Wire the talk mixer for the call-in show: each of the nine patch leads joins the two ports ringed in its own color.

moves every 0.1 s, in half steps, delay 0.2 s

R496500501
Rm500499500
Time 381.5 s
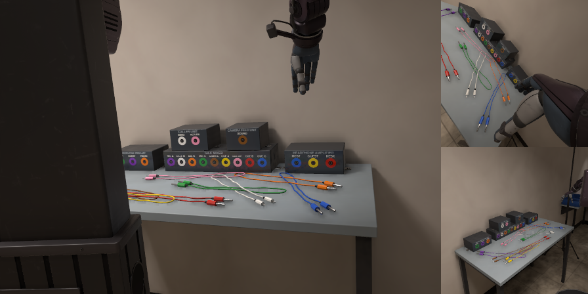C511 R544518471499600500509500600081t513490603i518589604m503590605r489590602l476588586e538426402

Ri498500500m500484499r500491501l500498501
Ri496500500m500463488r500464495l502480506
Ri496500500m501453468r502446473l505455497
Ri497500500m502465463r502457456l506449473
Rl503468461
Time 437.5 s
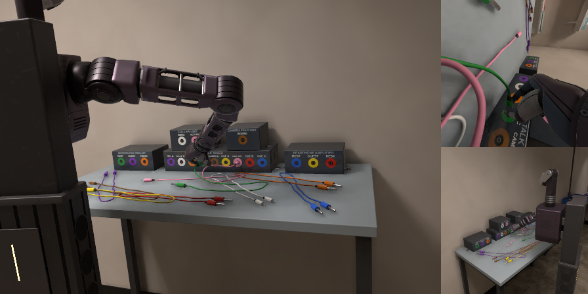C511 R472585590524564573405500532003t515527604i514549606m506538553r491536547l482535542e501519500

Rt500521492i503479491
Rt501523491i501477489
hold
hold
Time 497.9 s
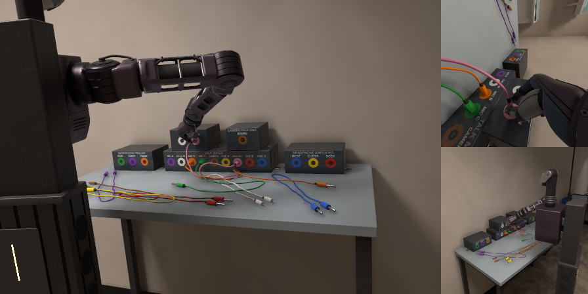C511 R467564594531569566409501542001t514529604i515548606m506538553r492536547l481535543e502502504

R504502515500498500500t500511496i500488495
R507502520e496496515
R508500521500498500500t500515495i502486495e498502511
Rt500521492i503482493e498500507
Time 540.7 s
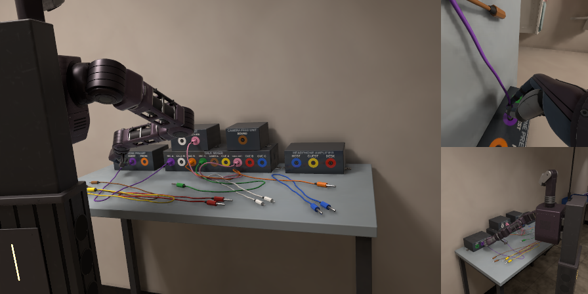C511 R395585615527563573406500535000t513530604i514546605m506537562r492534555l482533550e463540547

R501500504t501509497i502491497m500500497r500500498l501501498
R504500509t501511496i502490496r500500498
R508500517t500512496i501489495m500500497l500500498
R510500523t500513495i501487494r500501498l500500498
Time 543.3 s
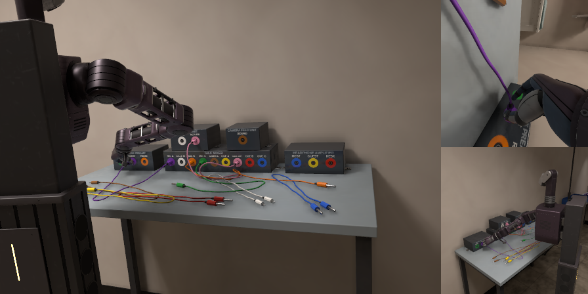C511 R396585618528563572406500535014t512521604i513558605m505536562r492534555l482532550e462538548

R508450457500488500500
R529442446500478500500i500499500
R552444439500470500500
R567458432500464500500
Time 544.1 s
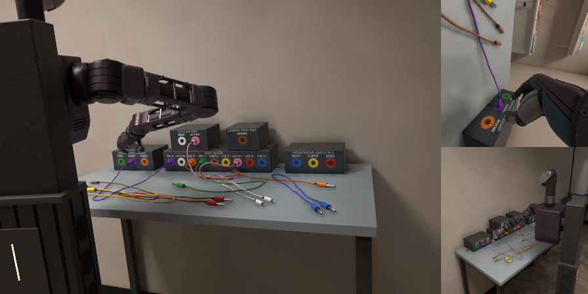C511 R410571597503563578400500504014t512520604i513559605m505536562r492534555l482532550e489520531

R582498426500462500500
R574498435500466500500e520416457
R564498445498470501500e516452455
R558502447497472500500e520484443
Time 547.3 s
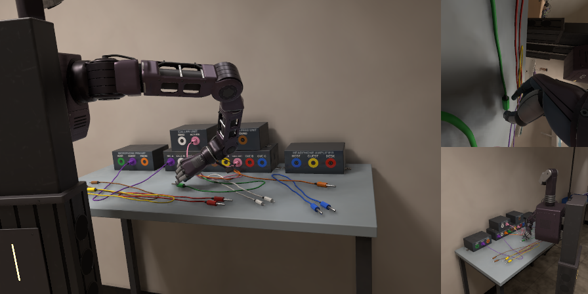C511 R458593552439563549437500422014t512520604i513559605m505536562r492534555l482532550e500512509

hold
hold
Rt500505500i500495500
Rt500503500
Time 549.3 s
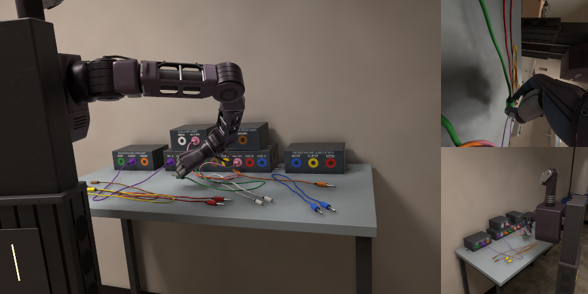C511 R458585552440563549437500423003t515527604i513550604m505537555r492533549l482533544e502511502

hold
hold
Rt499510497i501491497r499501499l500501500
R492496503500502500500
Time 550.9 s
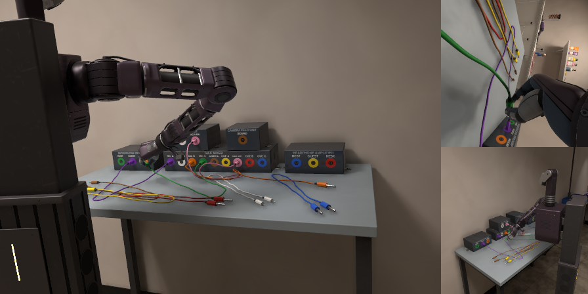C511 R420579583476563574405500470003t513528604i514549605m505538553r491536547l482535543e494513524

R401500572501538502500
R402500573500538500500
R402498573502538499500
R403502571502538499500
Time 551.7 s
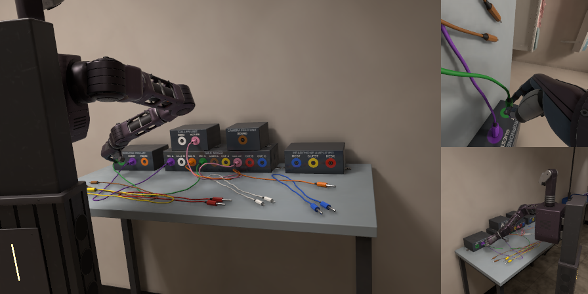C511 R384581613517562576402500522003t513528604i514549605m505538553r491536547l482535543e458524556

R488524521502506499500
R497514510t503519492i503482492
Rt502512496i501489496
Rt502509497i501491497
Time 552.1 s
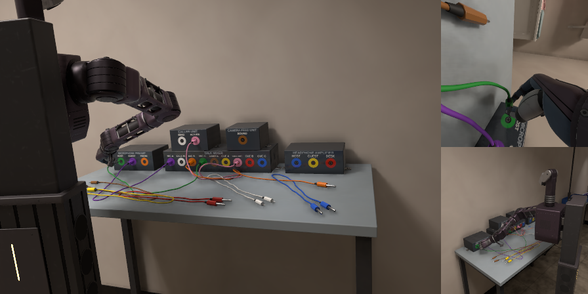C511 R381585618523562575404500529003t513528604i513549605m505538553r491536547l482535543e450528558

R499500498t502510497
hold
hold
hold
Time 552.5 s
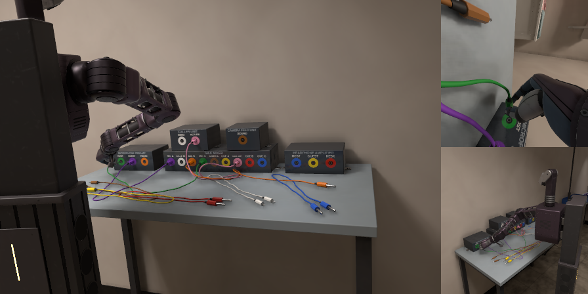C511 R381585618522562575404500528004t513527604i513550605m505538553r491536547l482535543e450528558

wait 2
R498498501497506502500
R499496506494510502500
R500496510496508501500
R502498513497506500500
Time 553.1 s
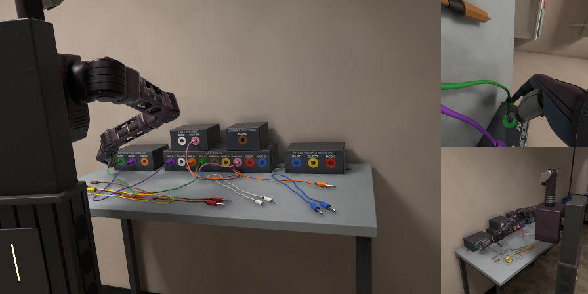C511 R381585619525564573405500532004t513527604i513550605m505538553r491536547l482535543e449528559

R505500516
R506498518
R506498518
R504498515
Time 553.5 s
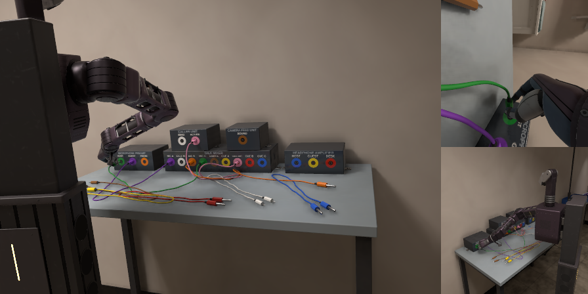C511 R382585622526565572406500534004t513527604i513550605m505538553r491536547l482535543e448527559

Rt500512496
Rt499514495i502488495
Rt498516494i502485494
Rt498518493i503483493
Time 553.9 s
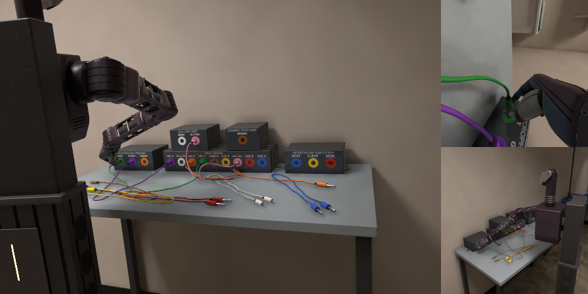C511 R382585624526565572406500534003t515528604i513549605m505538553r491536547l482535543e448527559

Rt499520492i504481492
Rt499522491i504479491
hold
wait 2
Rt499511496i502489496
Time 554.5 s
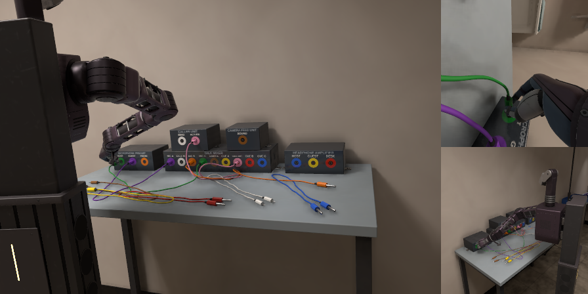C511 R382585623526565572406500534002t515529604i513549605m505538553r491536547l482535543e448527559

Rt500500499i499500500
R501500502t500498500i500502500
R500500500t500498500i500503500
R496500498t500498500
R495498496
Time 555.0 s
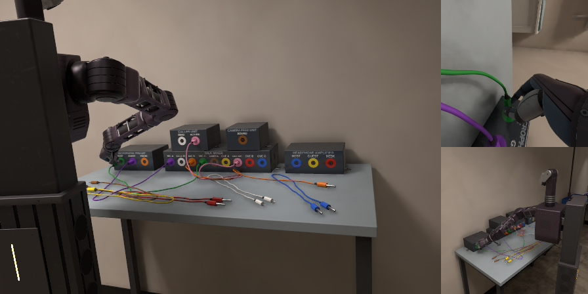C511 R383585624526565572406500534005t515526604i513551605m505538553r491536547l482535543e448527559

hold
R498498497
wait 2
Rt499500500i499501500m500499503r500500501l500498502
Rr500497503l500499502
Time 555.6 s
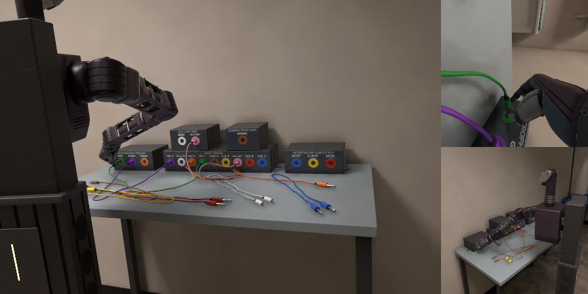C511 R382585624526565572406500534007t515525604i513553605m505537554r491536548l482534544e448527559

Rt498499500i499501500m500499506r500498505l500498504
Rt498499501i500501500m500500504r500499503l500500503
Rm500500504r500500502
Rm500501503r500500502l501500501
Rm500500502l501500501
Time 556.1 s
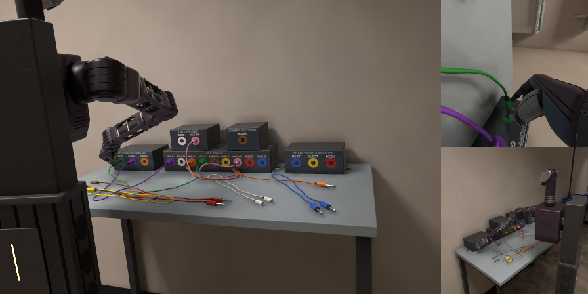C511 R382585624526565572406500534009t513524605i513554605m505537559r492534552l481534547e448527559

Rm500500502r500500502l500500501
R498498497r500500502l500500501
Rl500500501
hold
Rr500500501
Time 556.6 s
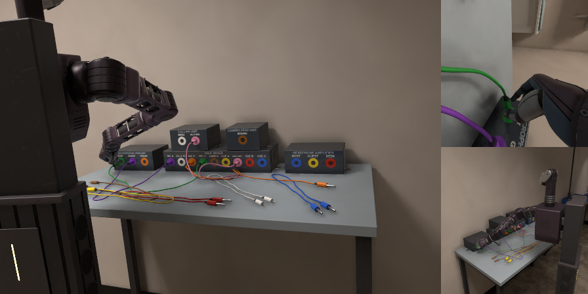C511 R382585623526565572406500534009t513524605i513554605m505537562r492534555l482534549e448527559

hold
R499502496498500501500
R498506491498498501500
R500508490
R501506492
hold
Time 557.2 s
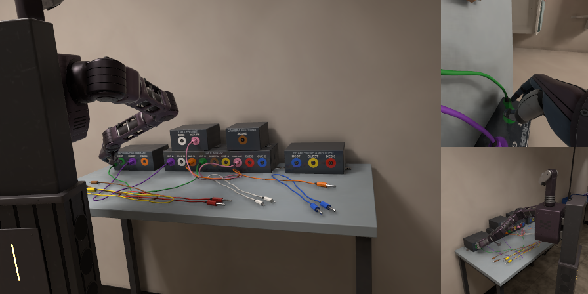C511 R382586622525565571406500533009t513524605i513554605m505537562r492534556l482534549e449527559

R498500497
hold
Rt500506500i500496500l501499501
hold
Ri500496500
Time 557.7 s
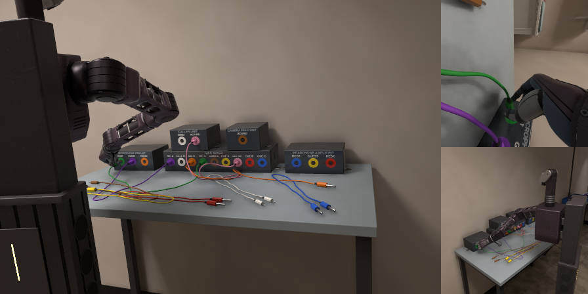C511 R382586622525565571406500533007t513525605i513554605m505537562r492534556l482533549e449528559

Rt500505498i500496499
Rt501514495i502487495m500500499r500500498l500500498
Rt502523490i504479490m500500497
Rt503524489i504477489r500500497
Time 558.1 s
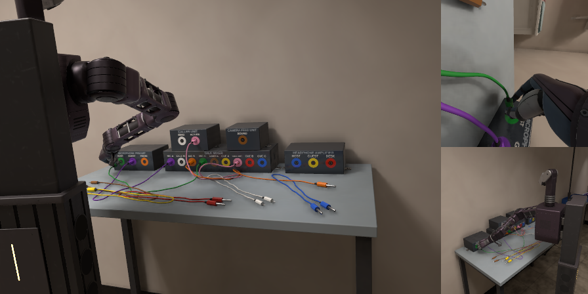C511 R382586622525565571406500533003t513528604i513551605m505537562r492534555l482533550e449528559

R497496500502502499500t503525489m500500497l501500498
R497496502503504498500m500500497r500500498
R498496507r500500498l501500498
R500498510503502498500m500500497r500500498l500500498
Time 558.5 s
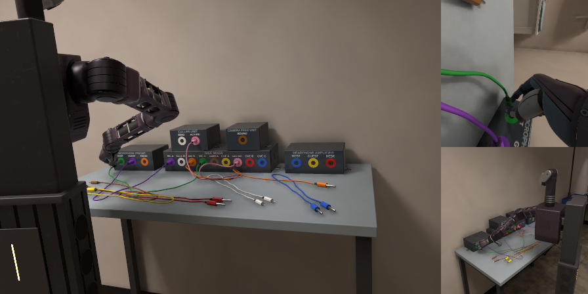C511 R382586622526565572406500535001t513530604i515550605m506537558r492533553l483533547e448528559

R503498510t502521491i502480491r500500498
Rt502523489i502478489m500500498r500500498l500500498
R502500509m500500498r500500498
Rt502523490r500501498l500501499
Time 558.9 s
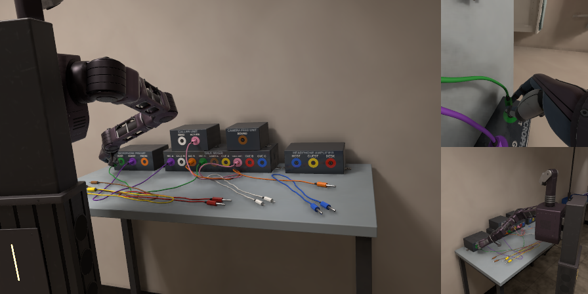C511 R382586623527564572406500535001t514530604i513550605m506537555r492533550l482533545e448528559

Rm500501498l500501499
R502500506
hold
Rr500501499l500501499
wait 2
R505500506
R506498508r499501499
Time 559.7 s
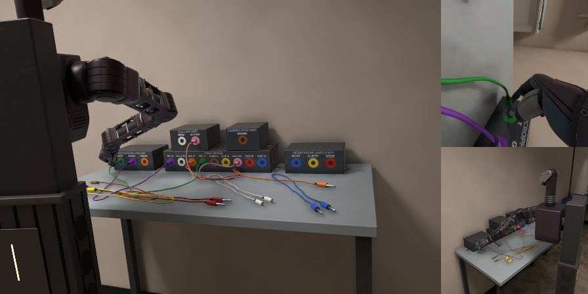C511 R382586623527564572406500535002t514530604i514550605m506538552r492535547l482535543e448528559

R507498512
R509500516
R508500514
hold
hold
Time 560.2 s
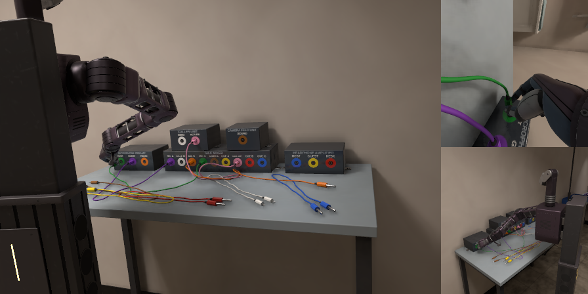C511 R383585623527564572406500535001t516530604i515550605m506538552r491536547l482535543e448528559

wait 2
R508500514
R509500516502500499500
R510500517t499523490
R512502519
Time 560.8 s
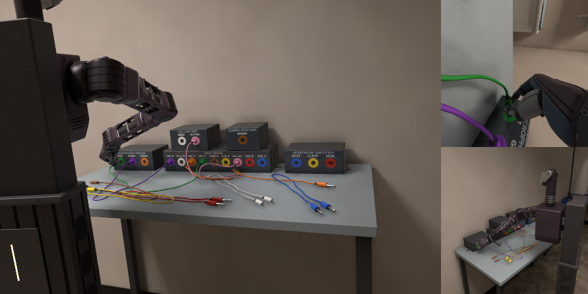C511 R383585624527564572406500534001t516530604i515549604m506538552r491536547l482535543e448528559

R512502519
hold
Rt497523490
hold
hold
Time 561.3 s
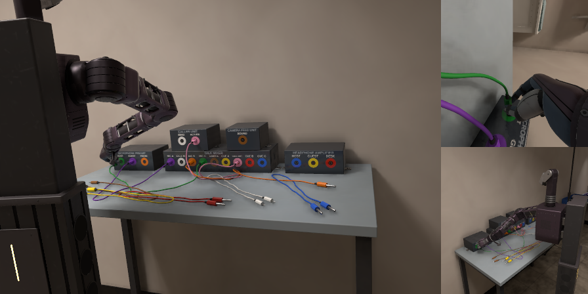C511 R383585624526564572406500534001t517530604i515549604m506538552r491536547l482535543e448527559

R510502513t496522491i502479491
R507502510
R503502500t496521491i502480491
R498502491t496519492i501480491
R492502483500500500500e502500499
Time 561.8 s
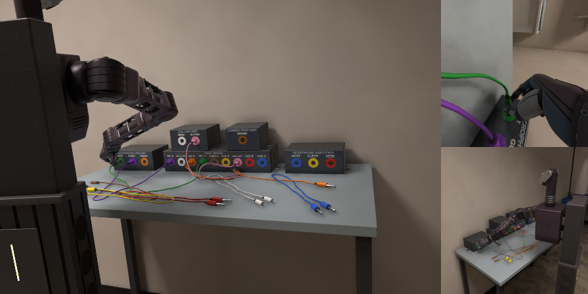C511 R383585623527563573406500534001t515530604i516550605m506538552r491536547l482535543e448528559

R489498478t500518493e500500500
R489498478t501515495i503483493
R491498484t501509497i502489496r500501500
Rt501509498i502490497
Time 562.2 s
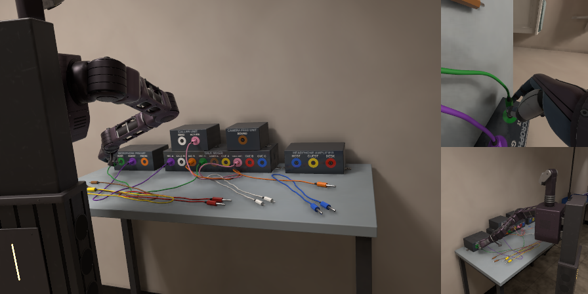C511 R382585620527563572406500534002t511530604i513550605m506538552r491536547l482535543e449528559

Rt502511497i502488496
R499500498t502514495i502486495
Rt503514495
Rt503515495i503485495
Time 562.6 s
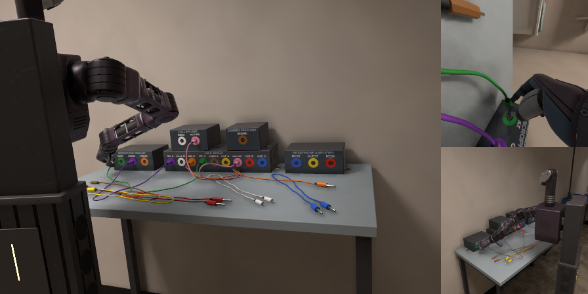C511 R381585619527563573406500534002t511529604i513550605m506538552r491536547l482535543e449528559

hold
hold
hold
R495498486t502513496i500487495
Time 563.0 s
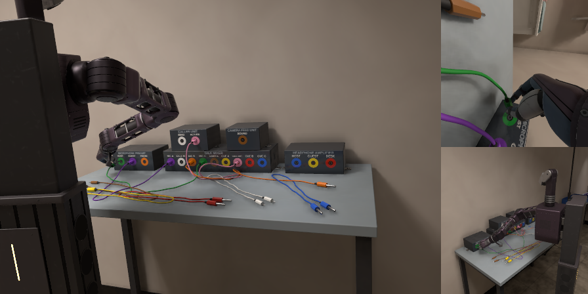C511 R381585619527563572406500534002t512530604i515550606m506538552r491536547l482535543e449528559

R488496471498500501500t503512496i500488495
R481494452497500502500t503511496
R478496444494500502500i502489496e500500500
R486500465492500503500t502510497i502491497
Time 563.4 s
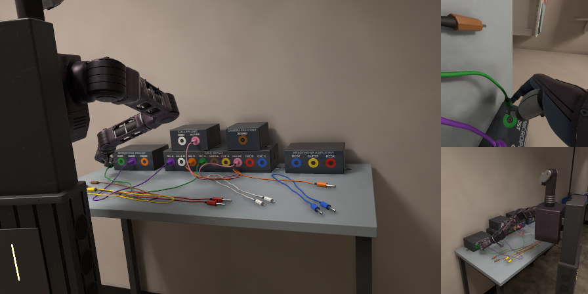C511 R379585614526565572406500534002t513529605i513550605m506538552r491536547l482535543e449529558

R496508498492500503500
R507522522494500502500t501510497i501491497
R510532530496500501500
R507534520
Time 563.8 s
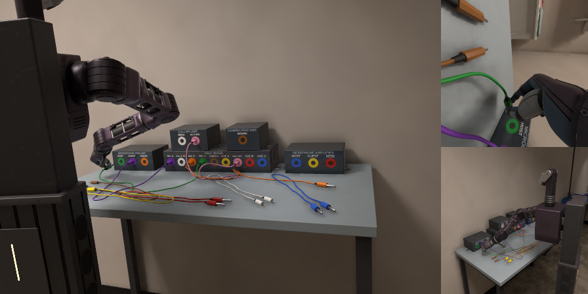C511 R378587612525568569406500534002t513529605i514550605m506538552r491536547l482535543e449529558

R502530506
R497520500
R497510500t501508498i501493498
Rt500503499i500498499
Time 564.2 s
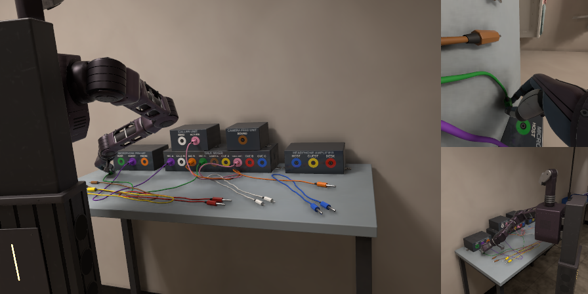C511 R379593614525569568406500534002t513529605i513550605m506538552r491536547l482535543e448532557

R499504498t501499500i500501500
Rt501497500i500503500
Rt501495500i500505500
Rt501492500i500508500m500499504r500498502l500499503
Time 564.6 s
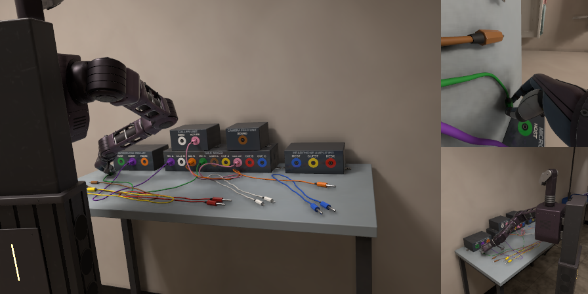C511 R379593614525569568406500534006t512527605i513552605m506538552r491536547l482535543e448533557

Ri499505500m500499505r500499502
Rt500497500i500503500m500500506r500498505l500499505
Rm500500505r500499503l500499503
Rm500500502
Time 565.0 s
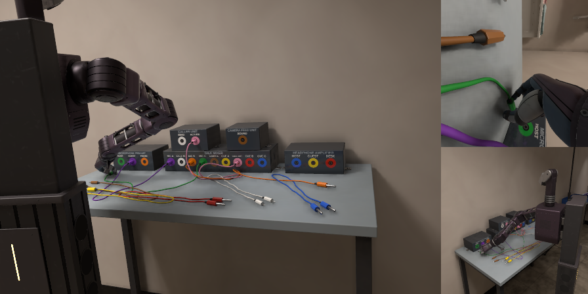C511 R379594614525569568406500534015t513520605i513559605m506537557r491535550l481534546e447533557

R499496498m500500502r500499503l501500501
R499488498m500500503l501500501
R499476498l501500501
R499458498r500500502l500500501
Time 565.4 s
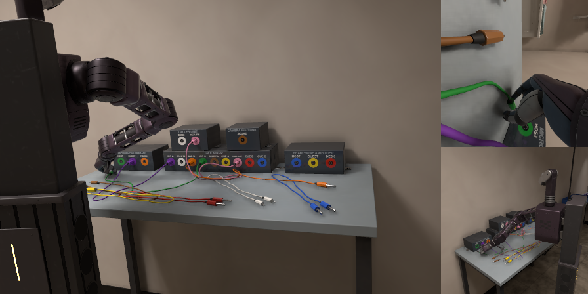C511 R379593614525569568406500534015t513520605i513559605m506537561r492533554l482533548e448532557

R497444500l500500501e510458513
R497448500l500500501e508460511
R499464498e506470508
R499482498e502488503
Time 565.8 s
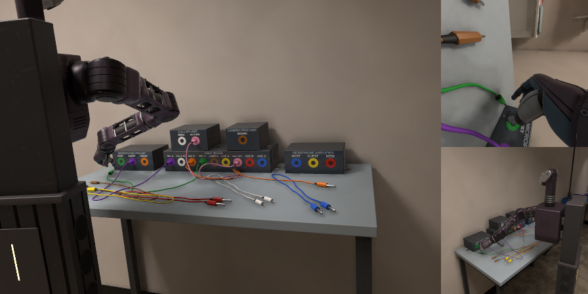C511 R379583615525569568406500534015t513520605i513559605m506537562r492533555l482533549e450526559

hold
hold
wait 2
R497498500502494499500
R497498500503488500500
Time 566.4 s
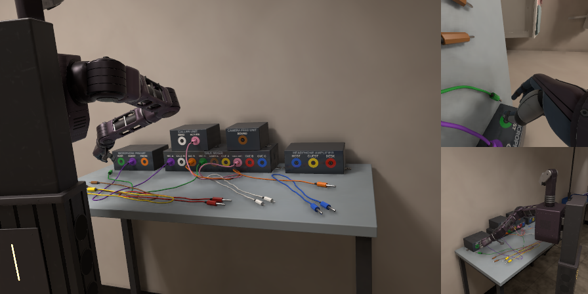C511 R379581614525569568406500534015t513520605i513559605m506537562r492533555l482533550e450524560

R497496502504480499500
R497496502504472499500
R495498504506466498500
R495500504507464500500
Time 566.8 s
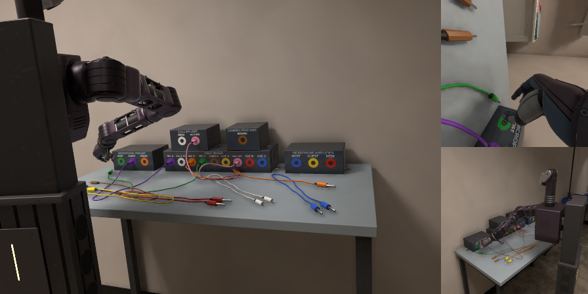C511 R379581615518568571403500524015t513520605i513559605m506537562r492533555l482533550e452523559

R494502505507464500500
R496504505506466498500
R495502504504474499500
R497502502503484500500
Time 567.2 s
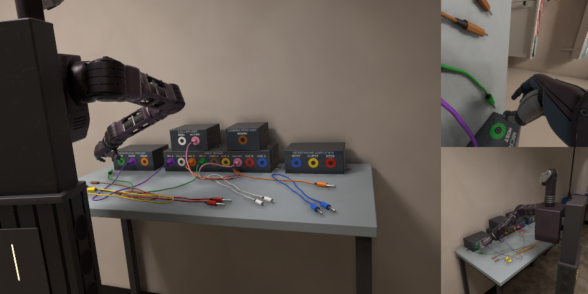C511 R377581616499564577400500500015t513520605i513559605m506537562r492533555l482533550e455521559

hold
R499500498500498500500
hold
hold
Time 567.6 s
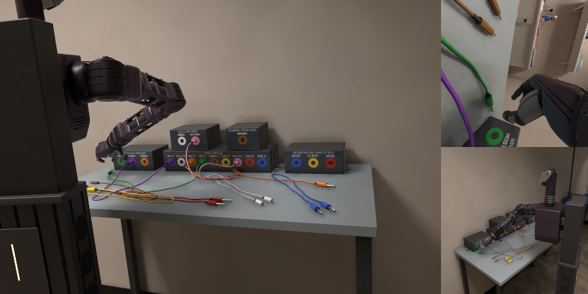C511 R377581617492563577401500489015t513520605i513559605m506537562r492533555l482533550e455521559

hold
R496508501
R495520504
R495538506500498500500
R496546508
R498544507
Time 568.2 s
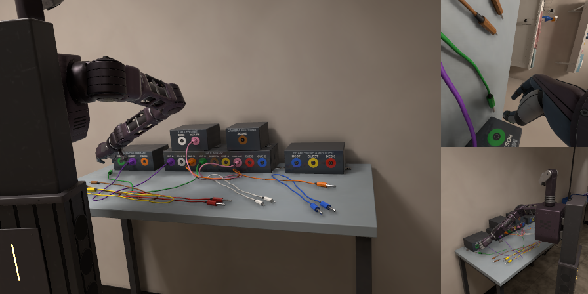C511 R377585618491563577401500489015t513520605i513559605m506537562r492533555l482533550e453524558

R497534502
R499524498
R499514498
hold
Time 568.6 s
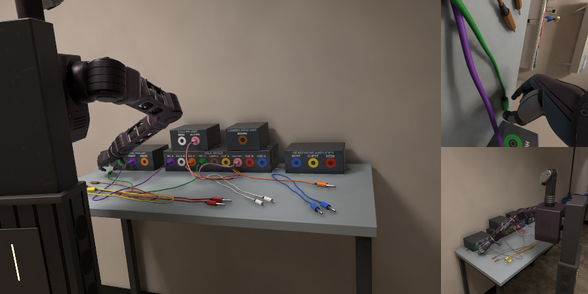C511 R376592619491563577401500488015t513520605i513559605m506537562r492533555l482533550e451531557

hold
hold
Rt499506500i500489500
hold
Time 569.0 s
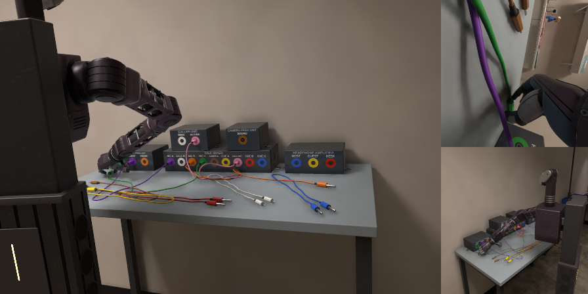C511 R376594619491563577401500489015t513520605i513559605m506537562r492533555l482533550e451531557

Ri500494500
Rt500505500i500497500
Rt501505498i501494498
Rt502513496i503485495m500500498r500501498l500500499
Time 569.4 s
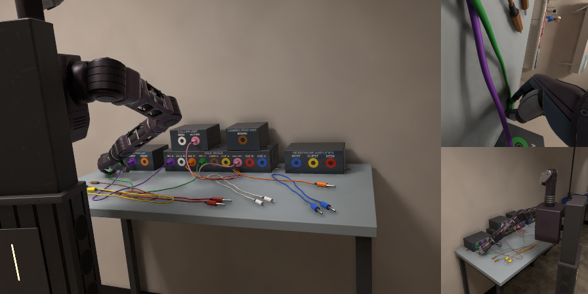C511 R376594619491563577401500489006t512525605i513551606m506537562r492533555l482533550e451531557

Rt502520492i504477490m500500497r500500497l501500498
Rt502523491i504477489
R499498498t503523491i504477489m500500497r500500498l501500498
R499492498m500500497r500500498l500500498
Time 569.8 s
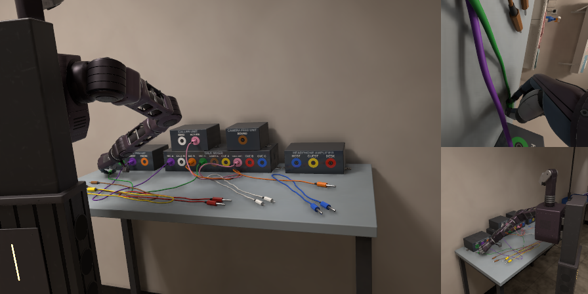C511 R376594619491563577401500489003t512527604i515548605m506537560r492533553l482533548e451531557

R499480498i504477489r500500498
R497466500m500500497r500500498l500500498
R499462498t504522491i504478490r500500498
R499466498t503518493i503482492m500500498r500500498l500501498
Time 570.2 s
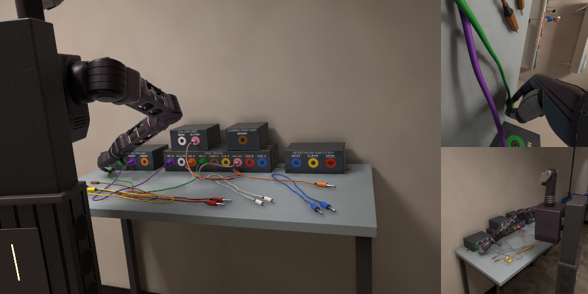C511 R377590619491563577401500489003t512527604i514548605m506537557r492533551l482533546e452528558

R499478498t503511497i502489496m500500498r500501498
R496488498t503508498i501491497m500500498l500501498
Ri500491497m500501498r500501499
Rr500501499l500501499
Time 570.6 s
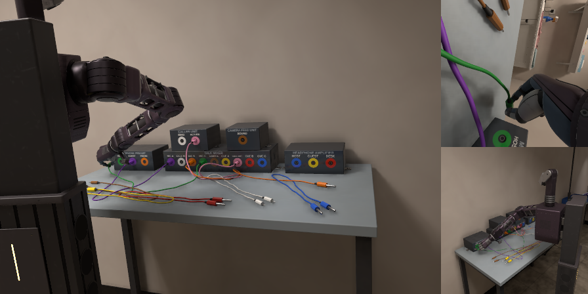C511 R377585619491563577401500489004t513526604i515548606m506537554r492534548l482534544e453524559

hold
R499500498
Rt500510497r500501499
R499496498502506499500
